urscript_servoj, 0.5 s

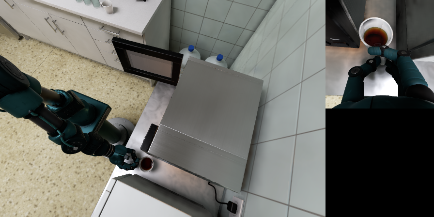R joints 117 13 144 -18 -16 59, -103 -465 933, -1 -69 -73, -99 -7 8, 6, tips 0 -6 142, 35 -13 126, 12 19 148, -12 18 148, -35 22 147. Camera -60 -609 1752, 32 14 -94, 39 -92 0
servoj([2.0374, 0.2235, 2.5078, -0.3138, -0.2824, 1.0233])
rq_move(243)
set_thumb([0.000, -0.006, 0.142])
set_index([0.035, -0.013, 0.126])
set_middle([0.012, 0.019, 0.148])
set_ring([-0.012, 0.018, 0.148])
set_little([-0.035, 0.022, 0.147])

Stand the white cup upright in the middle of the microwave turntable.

servoj([2.3276, 0.2494, 2.5229, -0.6219, -0.0795, 0.5260])
rq_move(255)
set_thumb([0.000, 0.000, 0.140])
set_index([0.035, -0.014, 0.126])
set_middle([0.012, 0.018, 0.148])
set_ring([-0.012, 0.010, 0.146])
set_little([-0.035, 0.023, 0.147])
